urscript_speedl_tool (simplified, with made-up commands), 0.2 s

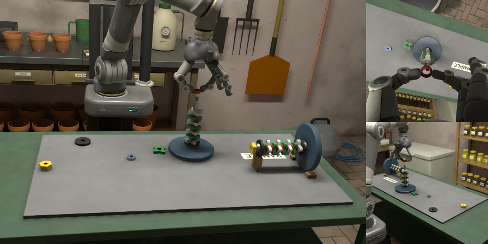R 90 474 1296, 0 100 1, 91 0 40, 23, tips 0 -25 158, 30 105 171, 0 21 160, -30 105 171. Base. Camera 713, 4 41 91, 100 -9 0

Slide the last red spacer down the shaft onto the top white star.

speedl(in_tool([-0.012, 0.012, 0.000, 0.00, 0.00, 0.00]), a=5)
rq_move(242)
set_thumb([0.000, 0.000, 0.000])
set_index([0.000, 0.000, 0.000])
set_middle([0.000, 0.000, 0.000])
set_ring([0.000, 0.000, 0.000])
set_base([0.000, 0.000, 0.00])
